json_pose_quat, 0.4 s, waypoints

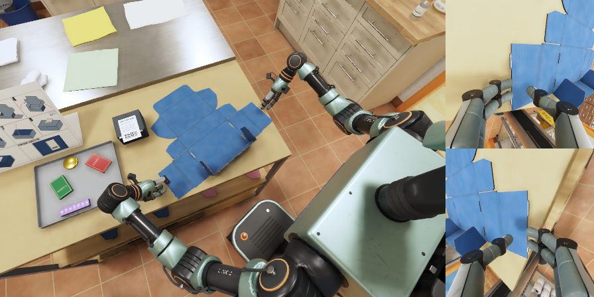R 508 -303 923, 3 57 -82, -1 -82 -57, 21, tips 0 -20 146, 12 18 146, -12 19 146. L 533 282 923, -2 -57 -82, -6 -82 57, 21, tips 0 20 146, 12 -19 146, -12 -19 146. Base. Camera 223 277 1780, 28 -30 -91, -69 -72 2
{"right": {"position": [0.508, -0.303, 0.923], "rotation": [0.296, -0.955, 0.008, -0.011], "gripper": 0.021, "thumb": [0.000, -0.020, 0.146], "index": [0.012, 0.018, 0.146], "middle": [-0.012, 0.019, 0.146]}, "left": {"position": [0.533, 0.282, 0.923], "rotation": [0.297, 0.954, -0.032, -0.001], "gripper": 0.021, "thumb": [0.000, 0.020, 0.146], "index": [0.012, -0.019, 0.146], "middle": [-0.012, -0.019, 0.146]}, "base": [0.000, 0.000, 0.000]}

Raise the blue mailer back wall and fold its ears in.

{"right": {"position": [0.511, -0.296, 0.905], "rotation": [0.292, -0.956, 0.018, -0.006], "gripper": 0.022, "index": [0.012, 0.019, 0.146]}, "left": {"position": [0.536, 0.276, 0.904], "rotation": [0.293, 0.956, -0.018, -0.007], "gripper": 0.022, "thumb": [0.000, 0.019, 0.145]}}
